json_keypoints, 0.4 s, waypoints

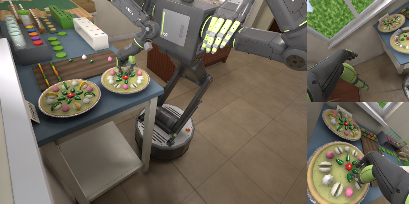R 388 -28 906, 2 -2 -100, 77 -64 2, 12, tips 15 27 125, 15 64 126, 6 44 72, -10 41 63, -22 39 57. L 297 308 1145, 0 0 -100, -100 0 0, 96, tips 15 12 123, 21 -106 124, 4 -106 125, -13 -107 122, -28 -104 102. Base. Camera 809 503 1339, -57 -47 -68, -69 72 8
{"right": {"points": [386.3, -26.0, 1026.2, 375.8, -17.4, 905.9, 400.6, -38.2, 906.6], "thumb": [14.7, 26.8, 125.0], "index": [15.0, 64.4, 125.7], "middle": [6.4, 43.7, 71.7], "ring": [-10.1, 40.6, 63.3], "little": [-21.7, 39.3, 57.2]}, "left": {"points": [297.3, 308.0, 1265.2, 239.0, 307.9, 1145.3, 355.0, 307.9, 1145.1], "thumb": [15.1, 12.0, 123.1], "index": [21.1, -105.7, 124.2], "middle": [4.0, -106.2, 125.3], "ring": [-12.5, -106.9, 121.5], "little": [-28.1, -104.4, 102.2]}, "base": [0.0, 0.0, 0.000]}

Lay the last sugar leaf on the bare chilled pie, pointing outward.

{"right": {"points": [385.8, -26.3, 1033.2, 375.6, -18.0, 912.9, 399.8, -38.3, 913.6], "thumb": [14.8, 27.9, 124.4], "index": [14.6, 65.4, 125.8], "middle": [6.4, 43.7, 73.7], "ring": [-10.1, 40.7, 64.9], "little": [-20.8, 39.3, 59.3]}, "left": {"points": [297.4, 307.8, 1265.2, 239.2, 307.8, 1145.3, 355.2, 307.8, 1145.1]}}
